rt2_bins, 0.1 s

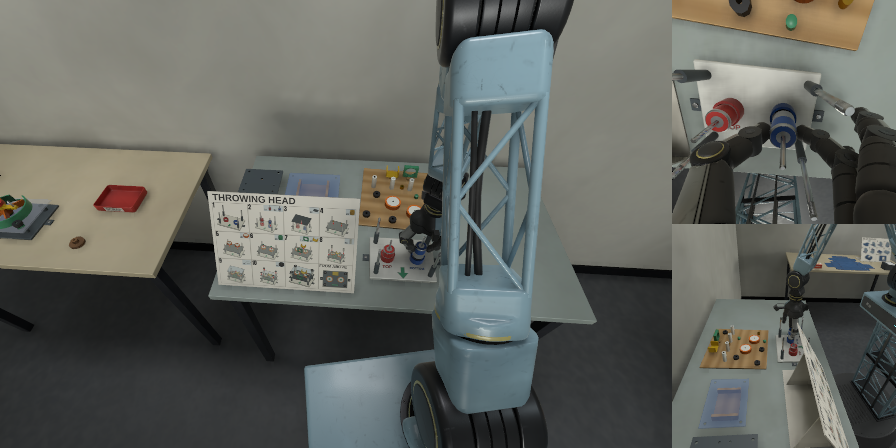R 526 -134 903, 0 -1 -100, -14 -99 1, 30, tips 0 -29 175, 30 96 176, 0 25 178, -30 94 177. Base. Camera 14 193 1714, 61 -7 -79, -12 -99 0

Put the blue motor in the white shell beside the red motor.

0 128 128 127 128 128 128 229 128 128 128 128 128 128 128 128 128 128 128 128 128 128 128
